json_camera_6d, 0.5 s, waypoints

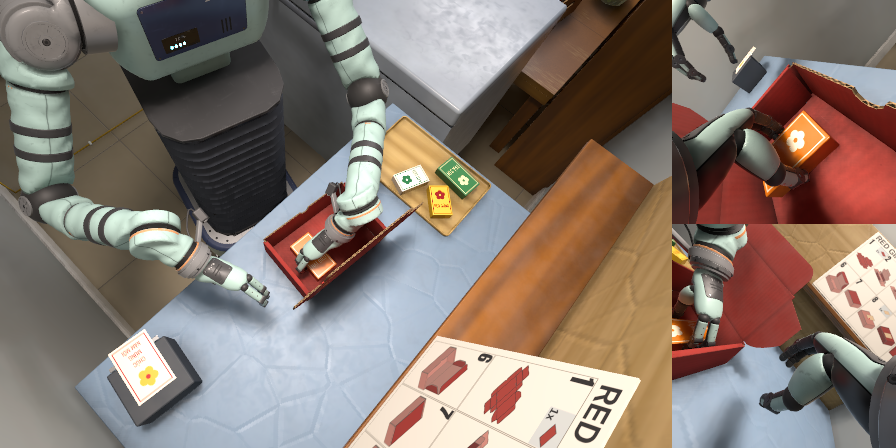R -162 127 761, 24 51 83, 85 30 -43, 51, tips 12 7 104, 18 72 105, 3 72 105. L -51 73 912, -9 36 93, 75 -59 30, 51, tips 13 -7 104, 18 -71 106, 3 -72 105. Base. Camera 903, 9 -36 -93
{"right": {"position": [-0.162, 0.127, 0.761], "rotation": [0.464, -0.808, 0.362, 0.852, 0.297, -0.430], "gripper": 0.051, "thumb": [0.012, 0.007, 0.104], "index": [0.018, 0.072, 0.105], "middle": [0.003, 0.072, 0.105]}, "left": {"position": [-0.051, 0.073, 0.912], "rotation": [-0.651, -0.727, 0.217, 0.753, -0.585, 0.300], "gripper": 0.051, "thumb": [0.013, -0.007, 0.104], "index": [0.018, -0.071, 0.106], "middle": [0.003, -0.072, 0.105]}, "base": [0.000, 0.000, 0.000]}

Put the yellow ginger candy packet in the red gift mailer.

{"right": {"position": [-0.162, 0.127, 0.761], "rotation": [0.464, -0.808, 0.363, 0.853, 0.296, -0.430], "gripper": 0.052, "thumb": [0.012, 0.007, 0.104], "index": [0.018, 0.072, 0.105], "middle": [0.003, 0.072, 0.105]}, "left": {"position": [-0.051, 0.073, 0.911], "rotation": [-0.652, -0.726, 0.219, 0.753, -0.585, 0.300], "gripper": 0.067, "thumb": [0.013, 0.000, 0.104], "index": [0.018, -0.078, 0.106], "middle": [0.003, -0.079, 0.105]}, "base": [0.000, 0.000, 0.000]}
